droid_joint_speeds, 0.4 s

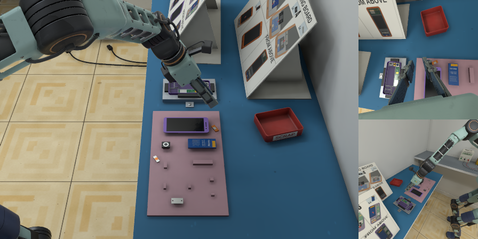R joints 5 60 45 89 -90 39 -100, 675 249 879, 52 6 -85, 11 -99 0, 29. Torso joints 377. Camera 430 -632 1692, 13 70 -70, 98 -18 0

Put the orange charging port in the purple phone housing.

[0.40, 0.26, 0.27, -0.24, 0.54, 0.07, -1.33, 0.79, -0.001]
